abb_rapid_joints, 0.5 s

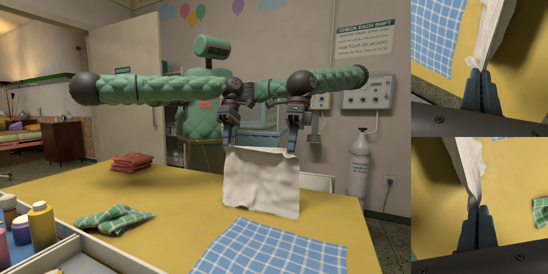R joints 90 36 -90 127 71 -102 41, 636 -74 1006, 31 -21 -93, 68 -63 37, 2. L joints 98 43 -100 111 86 -63 -62, 779 84 1006, 25 -29 -93, -70 60 -38, 2. Torso joints 652. Base. Camera 1330 -298 1143, -97 20 -16, 21 98 -2
T_ROB_R: MoveAbsJ [90.4,36.1,-90.2,126.9,71.3,-102.3,41.4], vmax, fine, tool0;
T_ROB_R: g_MoveTo 2.0;
T_ROB_L: MoveAbsJ [98.2,43.1,-99.7,110.6,86.3,-62.7,-62.4], vmax, fine, tool0;
T_ROB_L: g_MoveTo 1.7;
Set_torso [651.9];
Set_base [0.0,0.0,0.0];

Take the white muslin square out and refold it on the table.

T_ROB_R: MoveAbsJ [91.2,32.6,-94.7,128.6,71.1,-100.5,47.6], vmax, fine, tool0;
T_ROB_R: g_MoveTo 0.0;
T_ROB_L: MoveAbsJ [97.2,46.9,-101.7,115.1,83.4,-61.3,-61.3], vmax, fine, tool0;
T_ROB_L: g_MoveTo 0.0;
